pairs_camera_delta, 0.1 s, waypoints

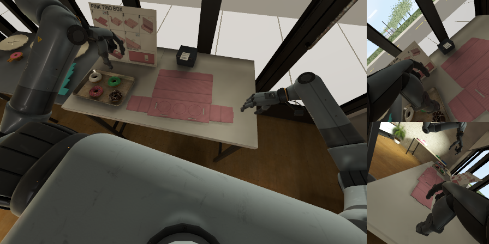R 342 -60 644, -20 39 90, -97 -22 -12, 45, tips 17 2 123, 27 84 120, 6 44 75, -13 40 67. L -275 -260 500, 0 43 90, -26 87 -42, 46, tips 17 -2 123, 27 -85 121, 6 -44 75, -13 -40 67. Base. Head 19 64. Camera 613, 0 -44 -90

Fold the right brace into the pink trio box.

R: position x=+0 y=+2 z=+6 rotation rx=+0.4 ry=+0.5 rz=-0.4 grip=-15 thumb thumb_x=+0 thumb_y=+12 thumb_z=-14 index index_x=-1 index_y=-10 index_z=-11 middle middle_x=+0 middle_y=-1 middle_z=+0 ring ring_x=+0 ring_y=+0 ring_z=+0 | L: position x=+12 y=+8 z=+47 rotation rx=+0.5 ry=-1.1 rz=-2.3 grip=-11 thumb thumb_x=+0 thumb_y=-11 thumb_z=+0 index index_x=+0 index_y=+9 index_z=-2 middle middle_x=+0 middle_y=+0 middle_z=-2 ring ring_x=+0 ring_y=+0 ring_z=-2 | base forward=+0 left=+0 turn_left=-0.1 | head pan=+0.2 tilt=-0.3
